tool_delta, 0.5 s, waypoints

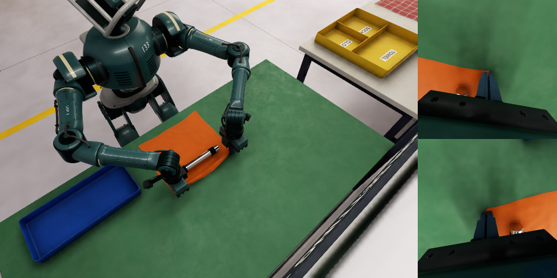R -133 882 378, 1 100 0, -60 0 80, 2. L 76 882 550, 1 100 0, 61 -1 -79, 2. Base. Camera 1755, -2 82 57, 100 2 0

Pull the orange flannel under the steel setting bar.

R501518469528501500498 L500484472472500500499 B500500500
